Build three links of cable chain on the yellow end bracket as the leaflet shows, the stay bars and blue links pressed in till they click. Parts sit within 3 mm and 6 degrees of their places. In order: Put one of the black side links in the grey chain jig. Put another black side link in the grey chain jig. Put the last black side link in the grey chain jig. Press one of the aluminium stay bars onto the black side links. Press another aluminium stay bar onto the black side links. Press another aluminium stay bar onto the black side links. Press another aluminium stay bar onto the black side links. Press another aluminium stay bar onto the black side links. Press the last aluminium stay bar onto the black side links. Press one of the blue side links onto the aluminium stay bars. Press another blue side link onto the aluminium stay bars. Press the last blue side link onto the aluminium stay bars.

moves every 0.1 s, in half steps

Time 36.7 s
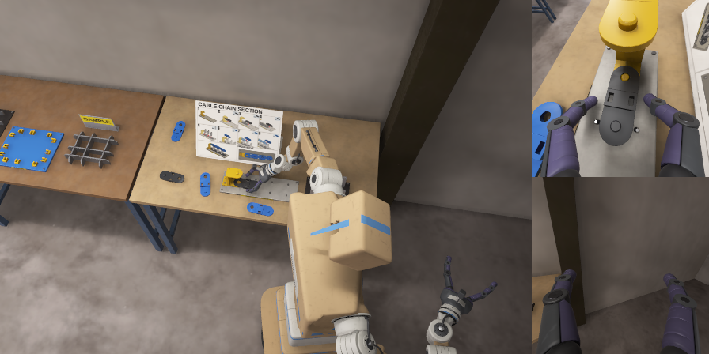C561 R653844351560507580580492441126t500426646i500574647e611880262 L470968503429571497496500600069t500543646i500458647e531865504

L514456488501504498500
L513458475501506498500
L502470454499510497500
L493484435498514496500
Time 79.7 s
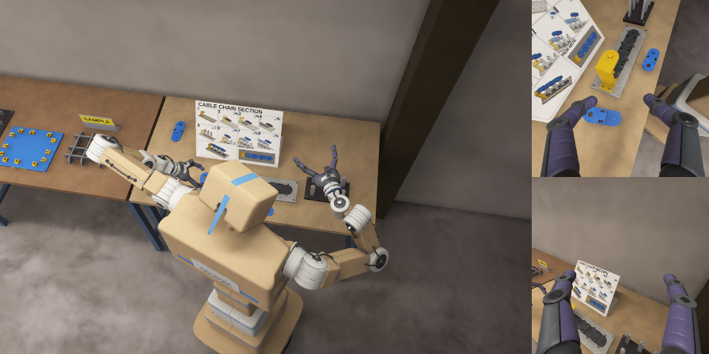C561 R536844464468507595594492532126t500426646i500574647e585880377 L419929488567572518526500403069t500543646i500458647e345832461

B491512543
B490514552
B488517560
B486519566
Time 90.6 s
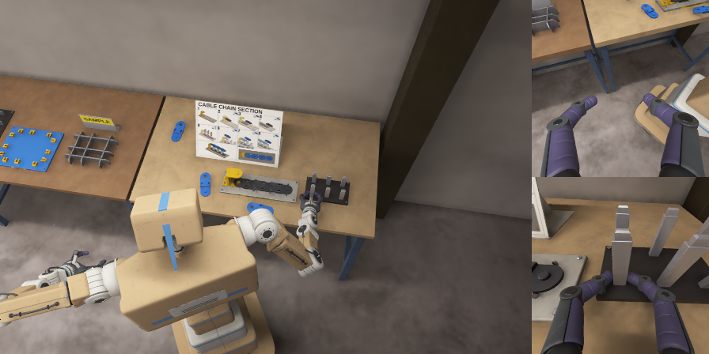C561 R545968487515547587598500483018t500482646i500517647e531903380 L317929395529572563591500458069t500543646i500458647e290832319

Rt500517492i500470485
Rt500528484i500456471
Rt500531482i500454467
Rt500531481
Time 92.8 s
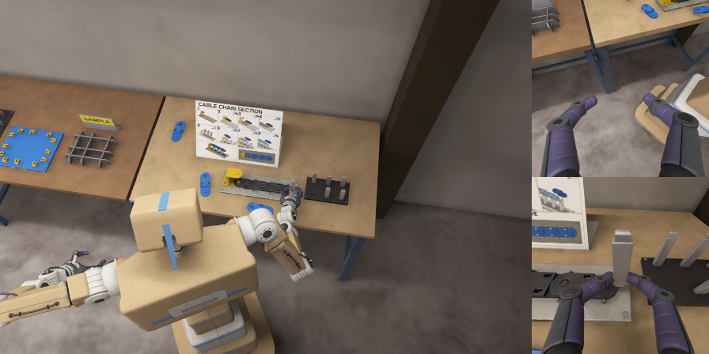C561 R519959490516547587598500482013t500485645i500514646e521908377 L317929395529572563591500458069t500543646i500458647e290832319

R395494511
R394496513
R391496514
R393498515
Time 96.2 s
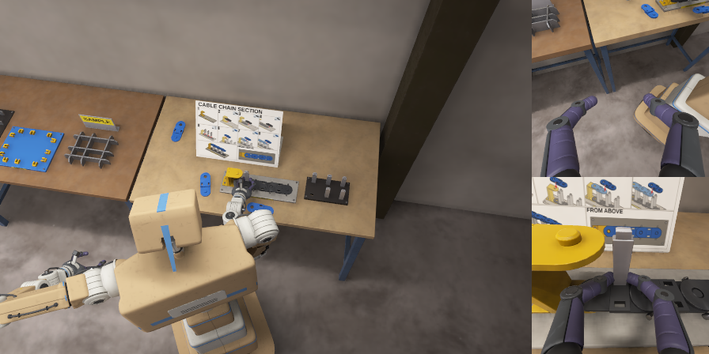C561 R468966506518543588598499480013t500485645i500514646e478916399 L316929395529572563591500458069t500543646i500458647e290832319

hold
R504506498497500501500t500516493i500474487
R503498499500500500500t500500501i500499500
R503498499t500498500i500502500
R503498499t500496500i500503500
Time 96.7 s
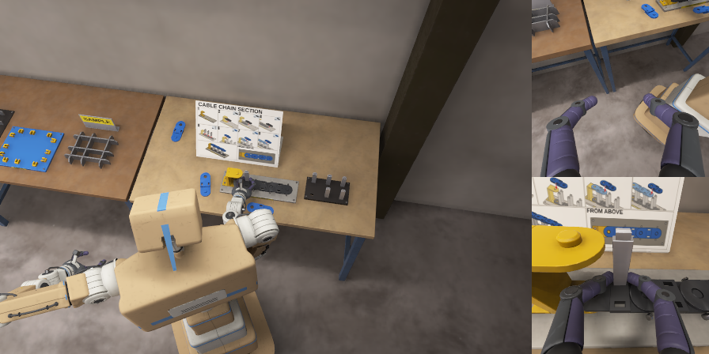C561 R468966506518543588598499480017t500483645i500516647e478916398 L316929395529572563591500458069t500543646i500458647e290832319

Rt500490500i500511500
Rt500488500i500513499
Rt500493501i500509500
Ri500503500
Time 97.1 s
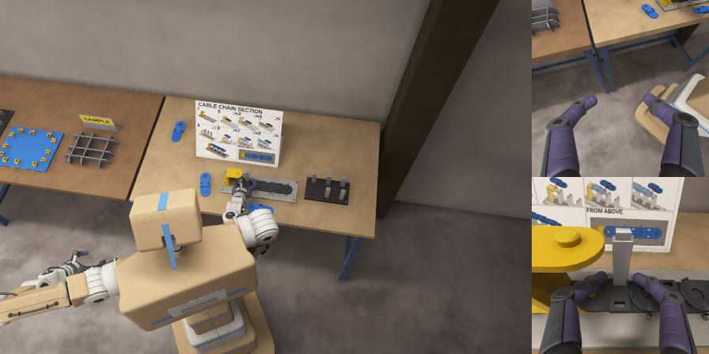C561 R468966506518544588598499480039t500472645i500527646e478916398 L316929395529572563591500458069t500543646i500458647e290832319

R501496494
R500488484t500501500
R503482469
R515476460497500501500e524504461
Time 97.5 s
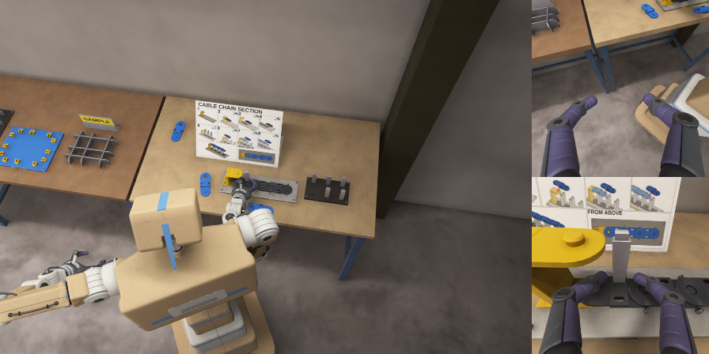C561 R468965504518544588598499480038t500472646i500527646e479916395 L316929395529572563591500458069t500543646i500458647e290832319

R534474455495500501500
R560476459495500501500
R583478464495500501500
R595480471492500502500
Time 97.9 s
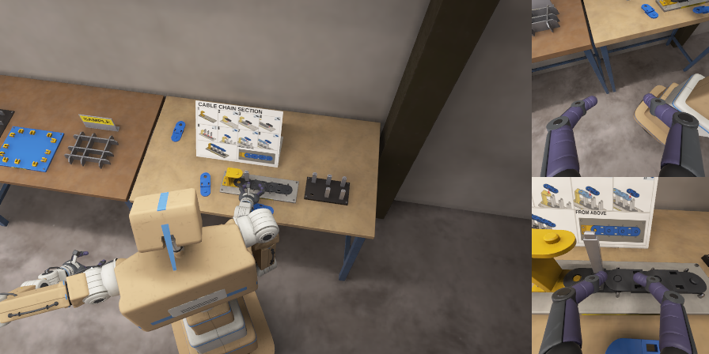C561 R479959494518548586598499480038t500473646i500527646e490917384 L316929395529572563591500458069t500543646i500458647e290832319

R598482473489498503500
R603482473486498503500
R604484474486500503500e595474478
R605484477486500503500
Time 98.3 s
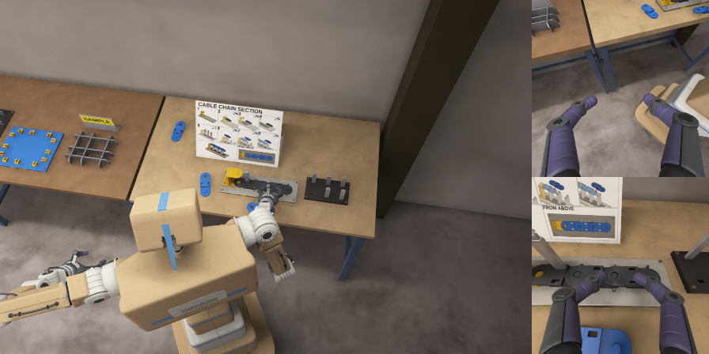C561 R501956488516556581598499481038t500473646i500527646e509913378 L316929395529572563591500458069t500543646i500458647e290832319

R605484477486500503500
R605484477486498503500
R607484478486498503500
R606486480486500503500
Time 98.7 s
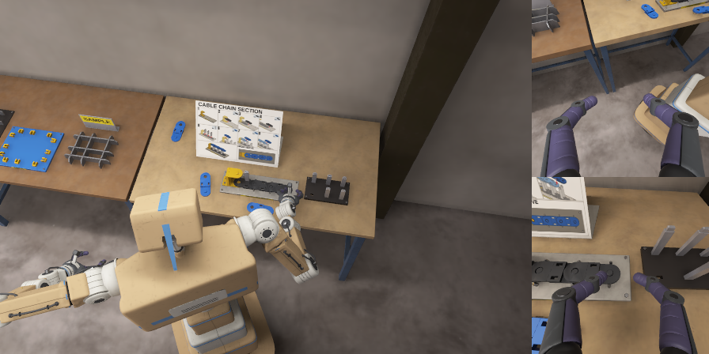C561 R523953483514565575598500482038t500473646i500527646e529903374 L317929395529572563591500458069t500543646i500458647e290832319

R603488481486500503500
R603488481486498503500e572438509
R600488481486498503500
R594492484489500503500e533466508
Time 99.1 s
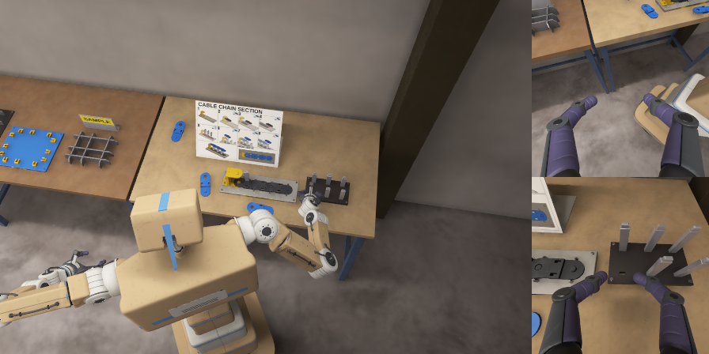C561 R545951479512572569598500482038t500473646i500527646e544890375 L317929395529572563591500458069t500543646i500458647e290832319

R587496487492500502500e515482509
R569502495495500501500
R553506502495500501500
R532512510
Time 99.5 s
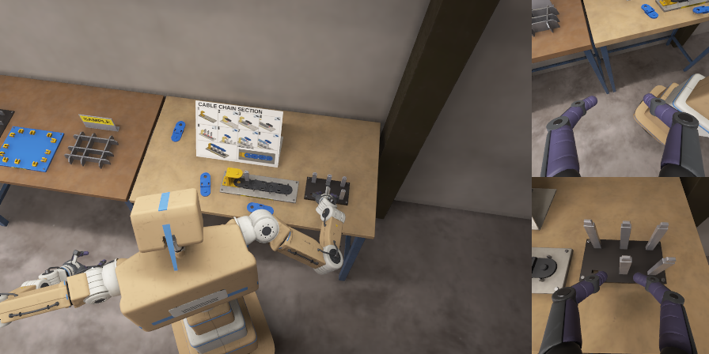C561 R561952478511575565598501483038t500473646i500527646e547887378 L317929395529572563591500458069t500543646i500458647e290832319

R513514513
R504510509
hold
hold
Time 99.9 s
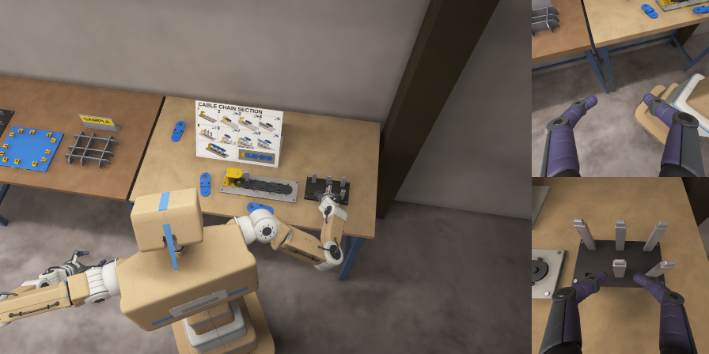C561 R562954480511575565598501482038t500473646i500527646e547888381 L317929395529572563591500458069t500543646i500458647e290832319

hold
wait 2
R498498499
hold
hold
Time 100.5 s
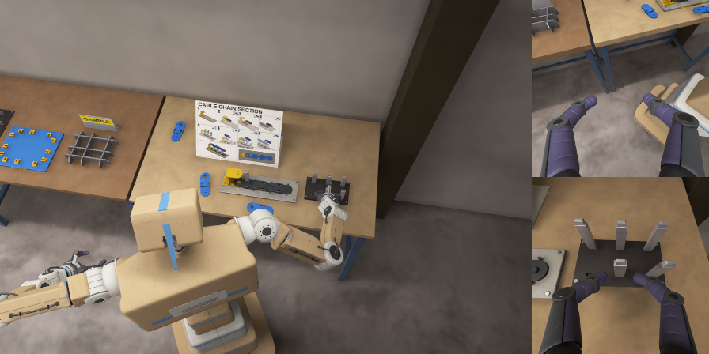C561 R562954480511575565598500482038t500473646i500527646e547888381 L317929395529572563591500458069t500543646i500458647e290832319

R500512512t500502500i500498500
R500524523t500505500i500495500
R503520523
R504514516t500505500i500495500
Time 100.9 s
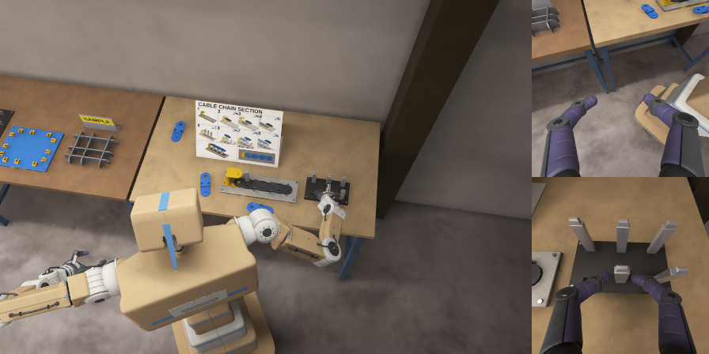C561 R562959484511576565598500482029t500477646i500523646e546890385 L317929395529572563591500458069t500543646i500458647e290832319

R503506507t500505500i500495500
R500500500t500505500
Rt500505500i500495500
Rt500505500i500495500
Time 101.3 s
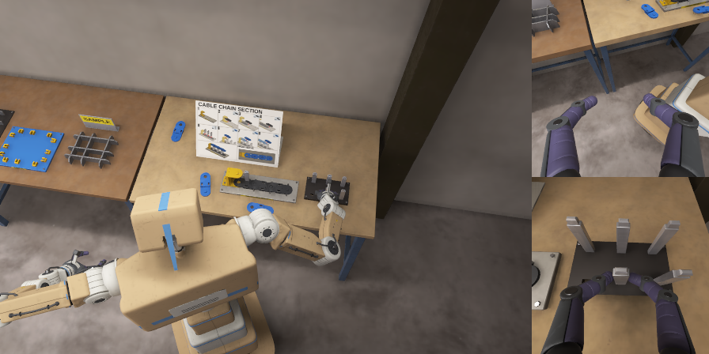C561 R562959485511575565598500482019t500483646i500518647e546891386 L317929395529572563591500458069t500543646i500458647e290832319

Rt500505500
Rt500506498i500491497
R501498498t500518491i500472486
Rt500528483i500457472
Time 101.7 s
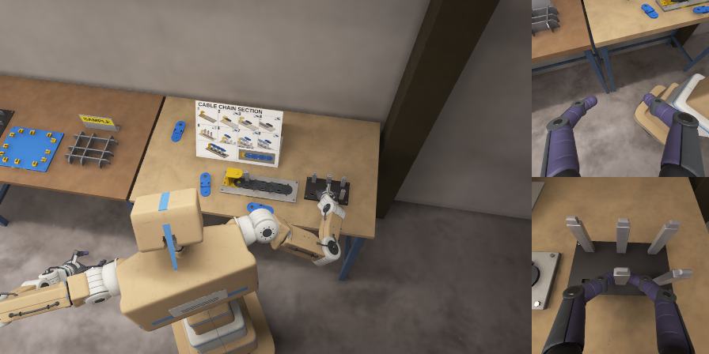C561 R562960485511576565598500482014t500486645i500517646e546891386 L317929395529572563591500458069t500543646i500458647e290832319

Rt500531480i500455468
Rt500531481i500454468
R500494500t500530482
R498482499
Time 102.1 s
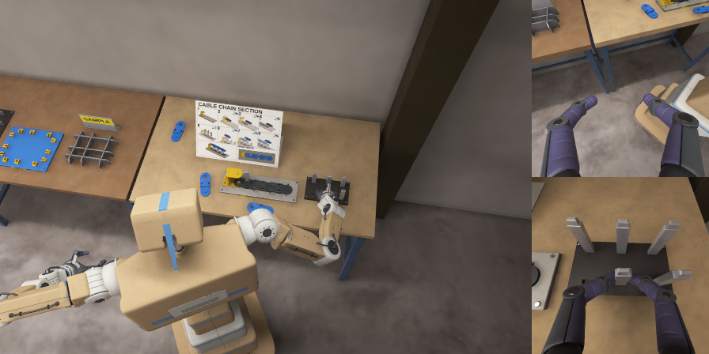C561 R562959485511575565598500482013t500487645i500517646e546890386 L317929395529572563591500458069t500543646i500458647e290832319

R494468499
R480464502
R461466507
R436472513e496506502
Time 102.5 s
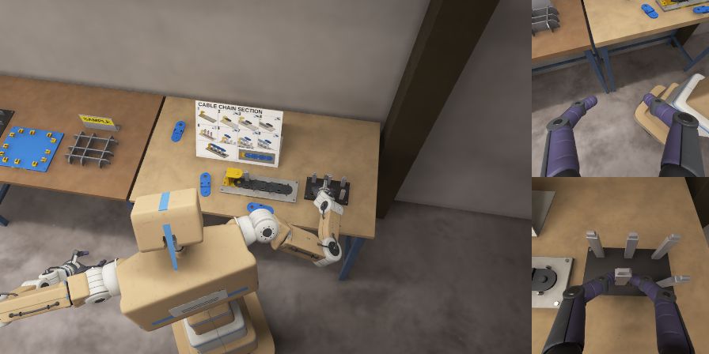C561 R556952486511575565598500482013t500487645i500517646e546890385 L317929395529572563591500458069t500543646i500458647e290832319

R417478517e488518509
R407484518e467540513
R399488520e452552518
R395490523e440556522
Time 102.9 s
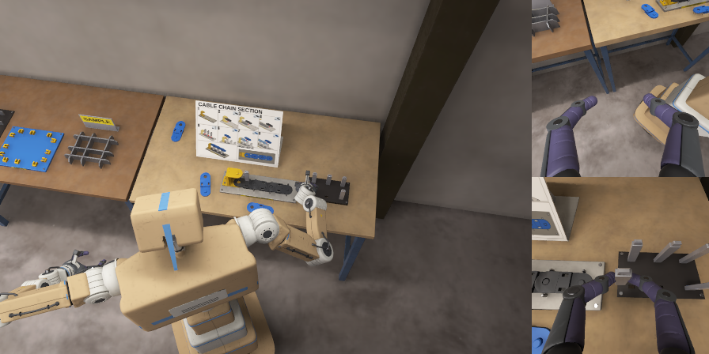C561 R535949491512575565598500482013t500487645i500517646e540897388 L317929395529572563591500458069t500543646i500458647e290832319

R395492523e442550526
R398494522e453536528
R399494520e464524532
R398494522e473516540
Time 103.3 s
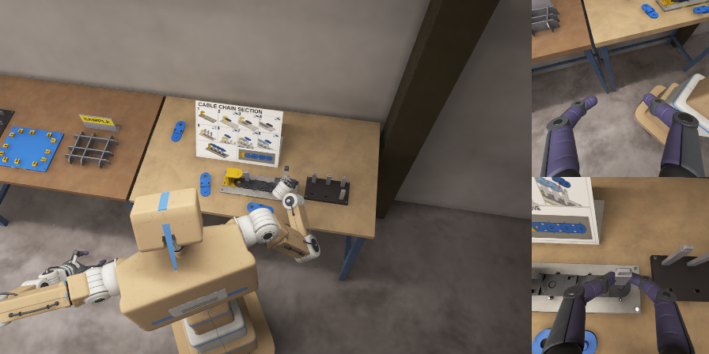C561 R513948496512576564598500482013t500487645i500517646e529905394 L317929395529572563591500458069t500543646i500458647e290832319

R400498522
R403500521
R414502518503500499500
R430506516
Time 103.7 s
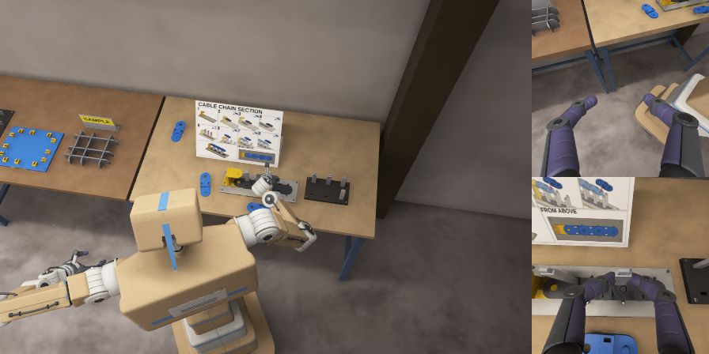C561 R493949501512575565598499482013t500487645i500517646e527906406 L316929395529572563591500458069t500543646i500458647e290832319

R448510513500500500500
R469516509
R488520504
R497514501
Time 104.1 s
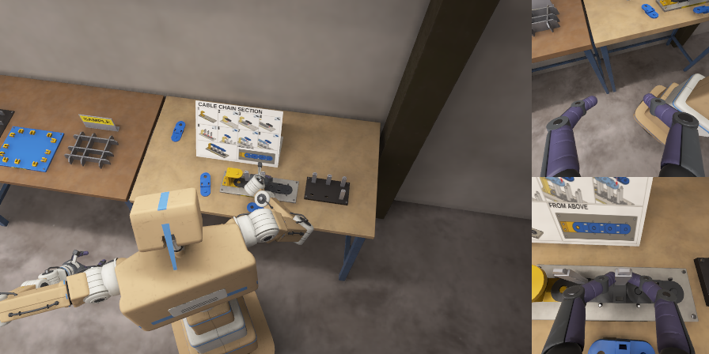C561 R487953503512575565598499482013t500487645i500517646e524905413 L316929395529572563591500458069t500543646i500458647e290832319

R500504500
hold
hold
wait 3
R505498499
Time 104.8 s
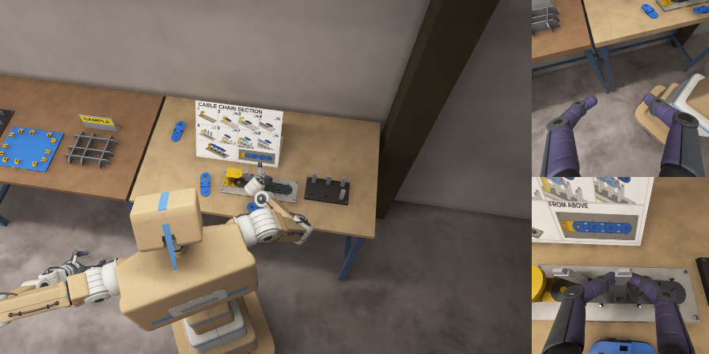C561 R487954503512575565598500482013t500487645i500517646e524905414 L316929395529572563591500458069t500543646i500458647e290832319

hold
hold
hold
R500502500499502497500
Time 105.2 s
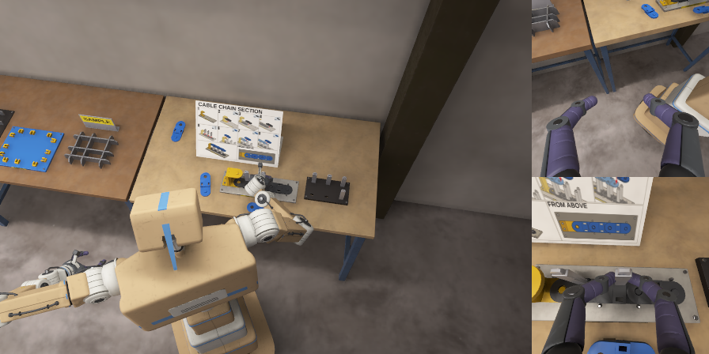C561 R487954503512575565598500482013t500487645i500517646e524905413 L317929395529572563591500458069t500543646i500458647e290832319

R499506502499504495500
R500508500
R501510498t500529483i500453467e501496510
R502512497500502500500
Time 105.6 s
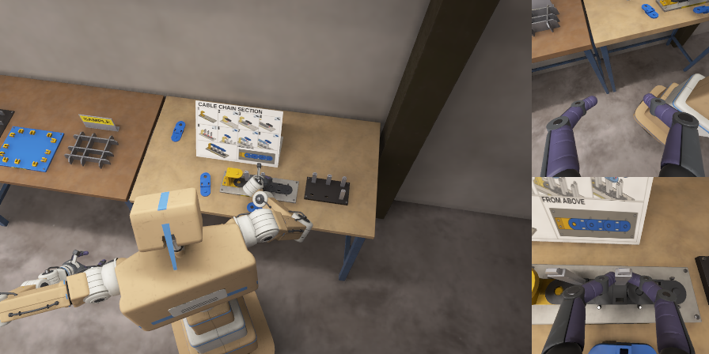C561 R487955503515575564598497480013t500487645i500517646e524904416 L316929396529572563591500458069t500543646i500458647e290832319

R504512498
R503514499
R501518498
R502518497
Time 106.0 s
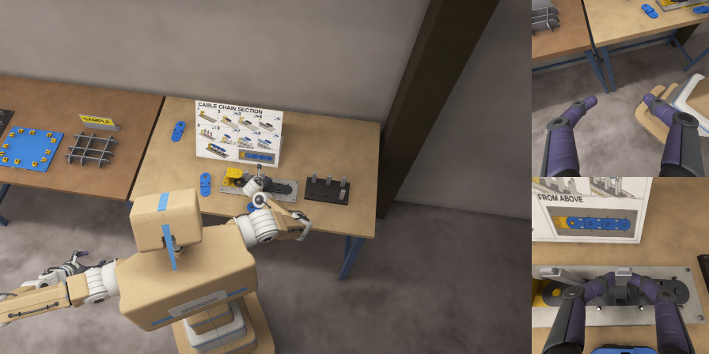C561 R487958503516575565598497479013t500487645i500517646e523904417 L316929395529572563591500458069t500543646i500458647e290832319

hold
Rt500530482i500454469
hold
Rt500523487i500463479
R504506498t500508497i500486495
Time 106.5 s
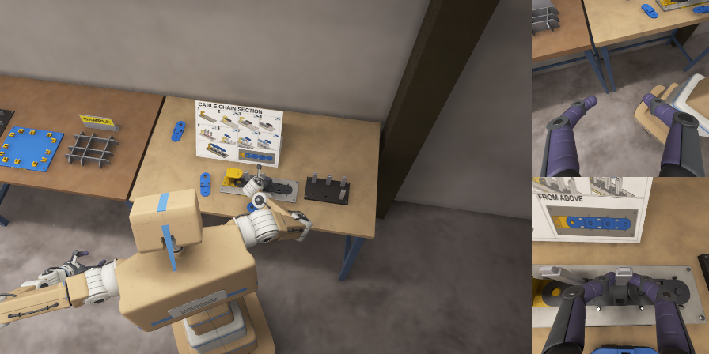C561 R487958503516575565598497479013t500488644i500517646e523904417 L316929395529572563591500458069t500543646i500458647e290832319

R501498498500500500500t500499500i500501500
R501498498t500497500i500503500
Rt500495500i500504500
Rt500487501i500509500
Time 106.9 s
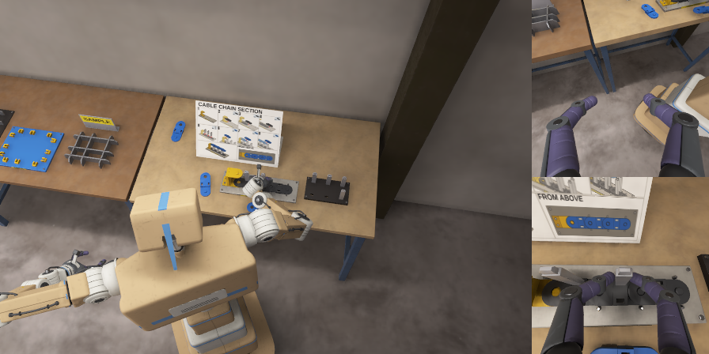C561 R487958503516575565598497479022t500483645i500521646e524904417 L317929396529572563591500458069t500543646i500458647e290832319

Rt500488501
Rt500492501i500505500
R502496497i500501500
R500486488
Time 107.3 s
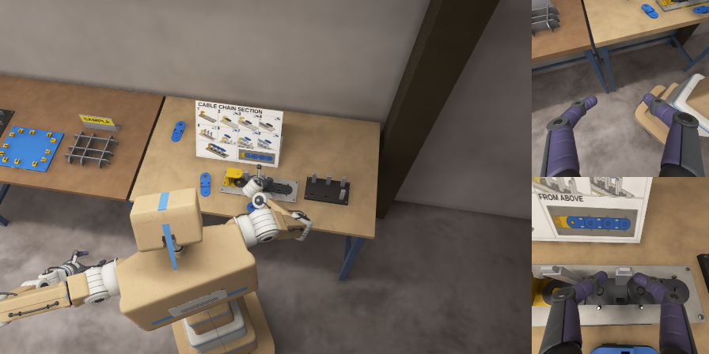C561 R487957503516575565598497479038t500473646i500527646e524904417 L316929395529572563591500458069t500543646i500458647e290832319

R499476478
R509470470
R526468464
R551474466
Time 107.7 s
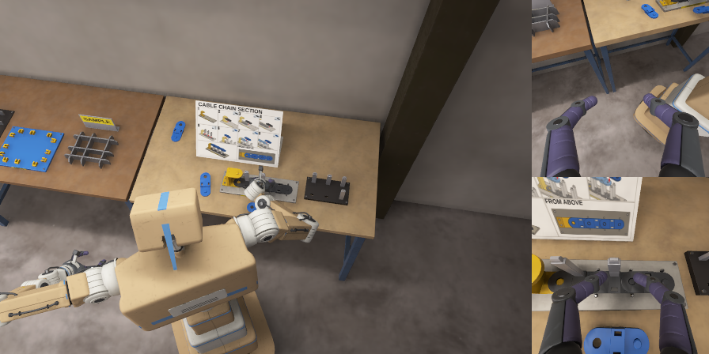C561 R490951496516575565598498479038t500473646i500527646e529901414 L316929395529572563591500458069t500543646i500458647e290832319

R572482466e537494431
R590488468e529498410
R598492470502500501500e518500405
R601494472e503504410
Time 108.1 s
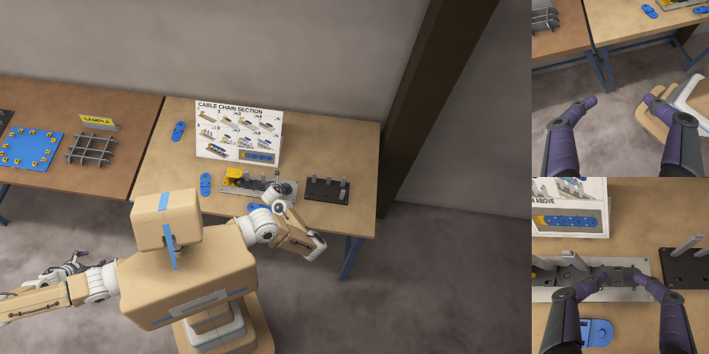C561 R506949490515575565598498480038t500473646i500527646e535901396 L317929395529572563591500458069t500543646i500458647e290832319

R605494473500498500500e499500425
R608496472
R605498473500500500500
R604498474
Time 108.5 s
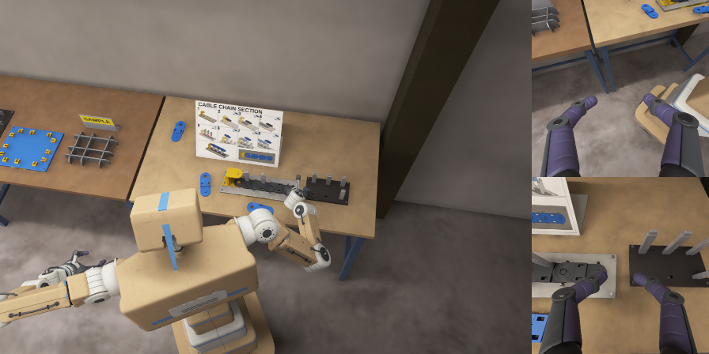C561 R531949484514574565598499481038t500473646i500527646e538898382 L317929395529572563591500458069t500543646i500458647e290832319

R602498475502500501500e535460472
R602500475
R601500477500498500500
R603500476
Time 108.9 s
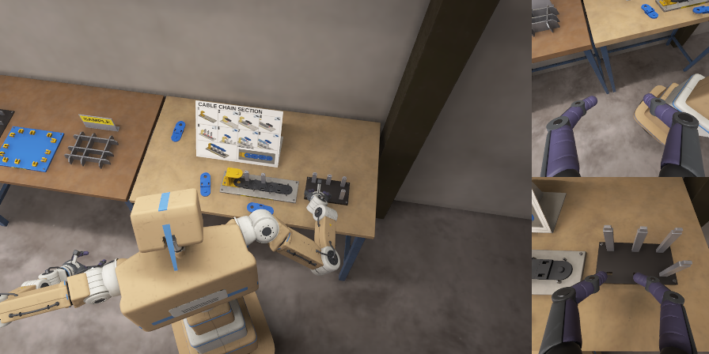C561 R553949478512574566598499482038t500473646i500527646e544890377 L317929395529572563591500458069t500543646i500458647e290832319

R601500477
R597502479500500500500e506490501
R585504484
R570510493500500500500
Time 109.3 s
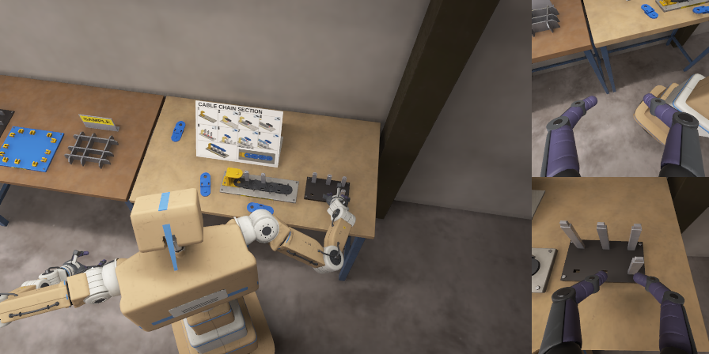C561 R573950475512574566598500482038t500473646i500527646e547887377 L317929395529572563591500458069t500543646i500458647e290832319

R554514500
R533516508
R514516511
R504510509
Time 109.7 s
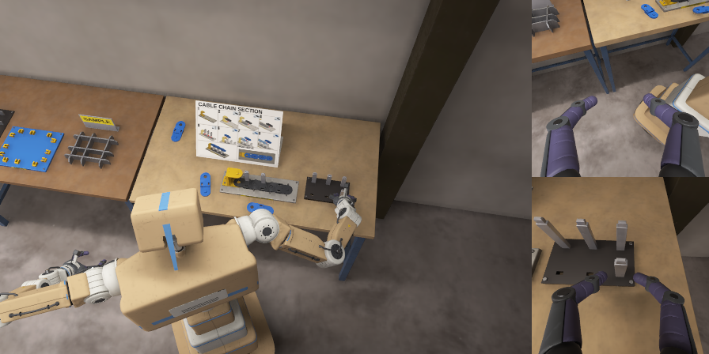C561 R579954477512574566598500483038t500473646i500527646e548886382 L317929395529572563591500458069t500543646i500458647e290832319

R501502505
hold
hold
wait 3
R498498499
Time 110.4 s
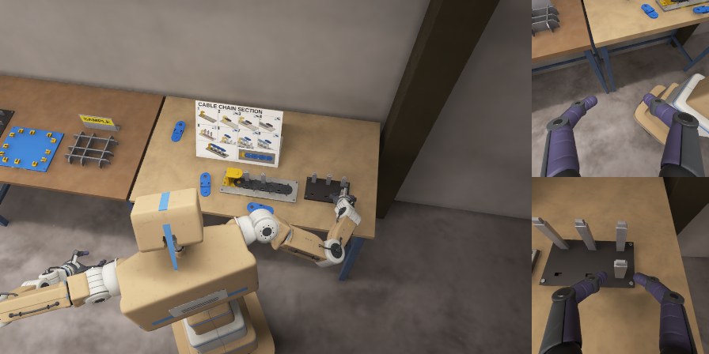C561 R579954477512574566598500482038t500473646i500527646e548886383 L317929395529572563591500458069t500543646i500458647e290832319

R497498498
hold
hold
hold
R503510511t500505500i500495500
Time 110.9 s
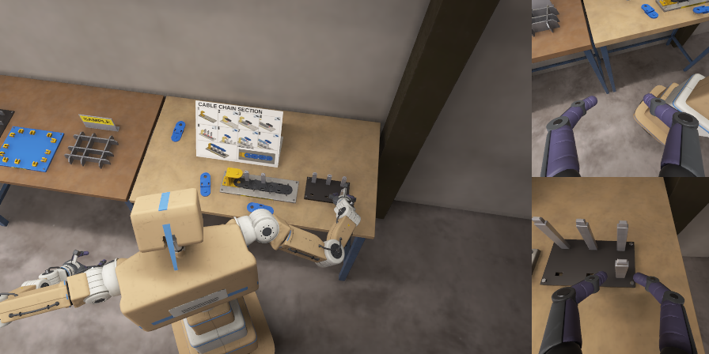C561 R579954477512574566598500482038t500473646i500527646e548887383 L317929395529572563591500458069t500543646i500458647e290832319

R504522521
R504520521t500505500
R503514514t500505500i500495500
R501506505t500505500i500495500
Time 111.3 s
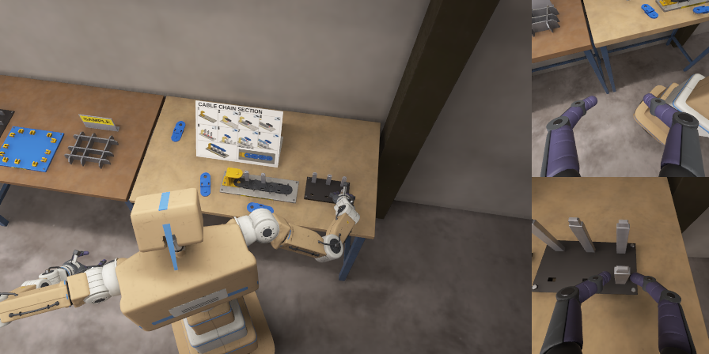C561 R580959481512574566598500482027t500479646i500522646e548888388 L317929396529572563591500458069t500543646i500458647e290832319

Rt500505500
Rt500505500i500495500
Rt500505500i500495500
Rt500501500i500499500
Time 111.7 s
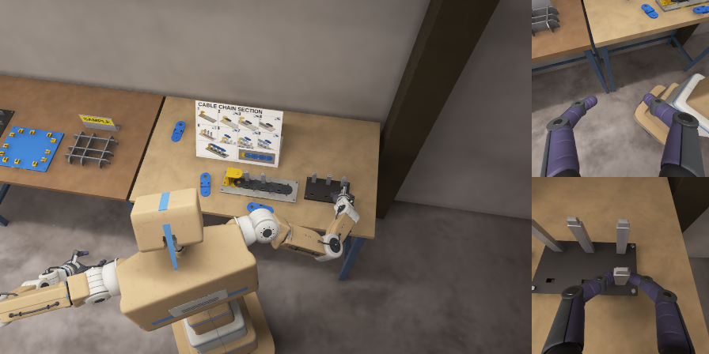C561 R580959481512574566598500482017t500484646i500518647e548888389 L317929395529572563591500458069t500543646i500458647e290832319

Rt500512495i500481492
Rt500524487i500464479
Rt500532480i500455468
Ri500456469
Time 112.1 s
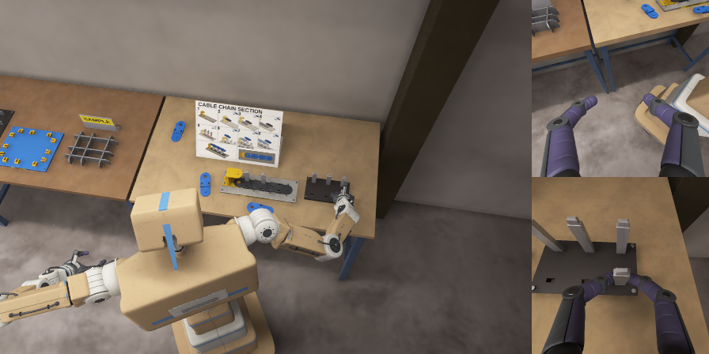C561 R580959481512574566598500482013t500486645i500516646e548888389 L317929395529572563591500458069t500543646i500458647e290832319

Rt500531481
R500494500
R498482499
R495468497
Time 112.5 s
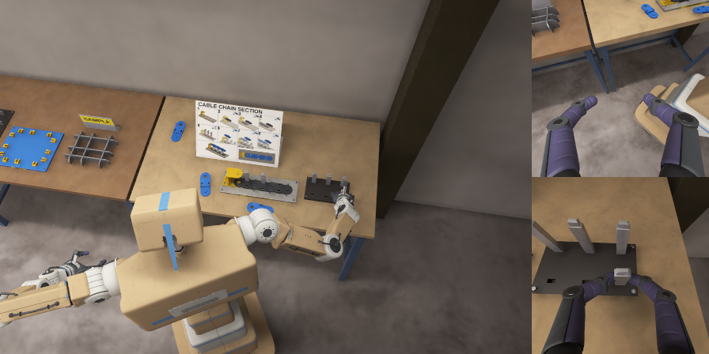C561 R579958482512574566598500482013t500487645i500516646e548888388 L317929395529572563591500458069t500543646i500458647e290832319

R481462500
R463464508
R440470515
R420478517e490514489
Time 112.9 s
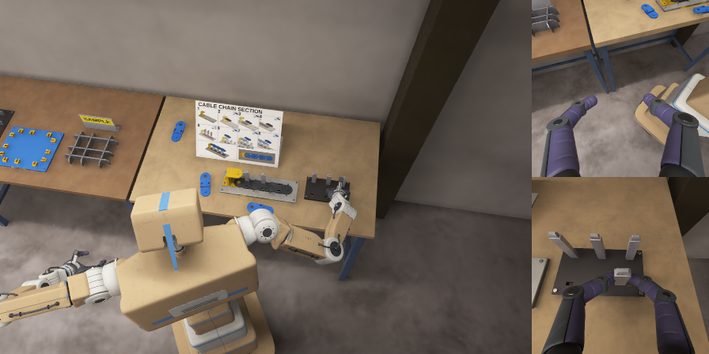C561 R572951483512575566598499482013t500487645i500516646e547888385 L317929395529572563591500458069t500543646i500458647e290832319

R407484518e486518496
R400488522e481524505
R399490523e477528512
R400492522499502502500e475528518
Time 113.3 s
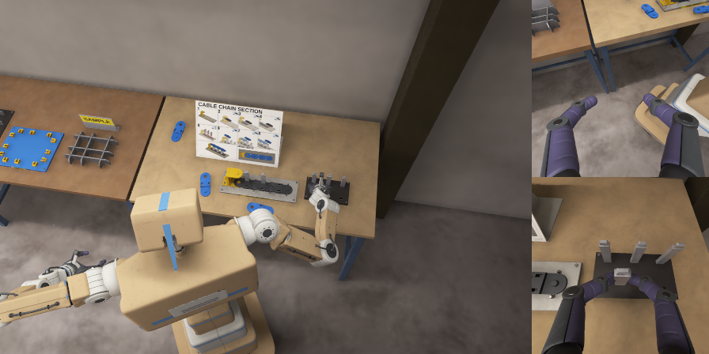C561 R551949488513574566598499482013t500487645i500516646e543893386 L317929395529572563591500458069t500543646i500458647e290832319

R401494520e470532522
R402494523e452546522
R399494523e445548525
R399496523502500501500e456536527
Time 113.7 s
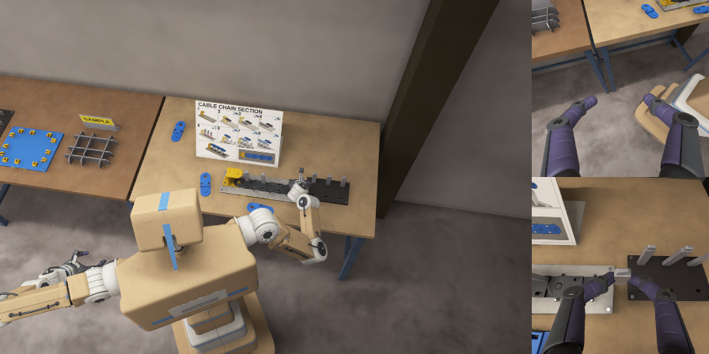C561 R529948493513575565598500481013t500487645i500516646e534902391 L317929395529572563591500458069t500543646i500458647e290832319

R409498520e467524527
R419500519e475516529
R432506515e484508530
R450512514e492502528
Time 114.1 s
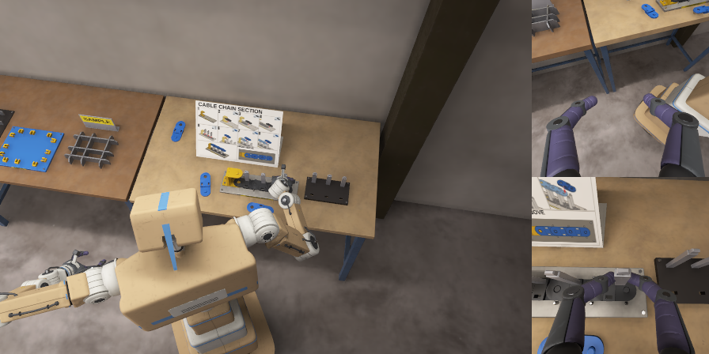C561 R511949498513575565598500481013t500487645i500516646e528906397 L316929395529572563591500458069t500543646i500458647e290832319

R470516510
R490520505
R499514502
hold
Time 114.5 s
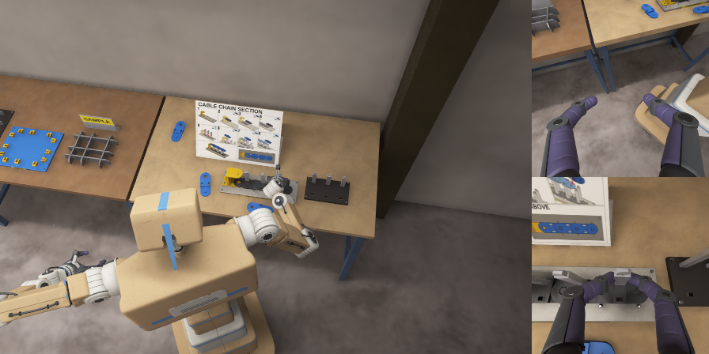C561 R507953500513575565598500481013t500487645i500516646e528906400 L317929395529572563591500458069t500543646i500458647e290832319

R501500498
hold
hold
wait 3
R504498498
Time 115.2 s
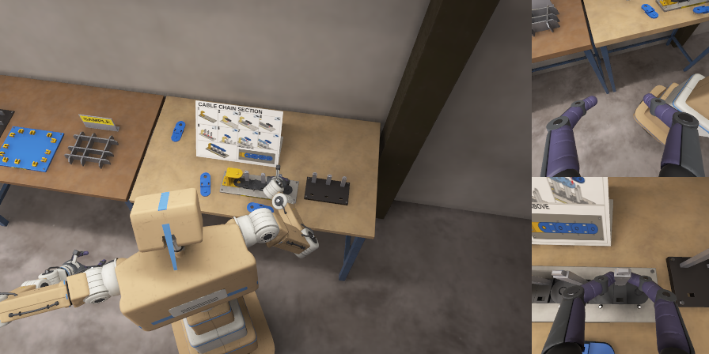C561 R507953500513575565598500481013t500487645i500516646e528906400 L317929395529572563591500458069t500543646i500458647e290832319

hold
hold
hold
R500502500499502497500
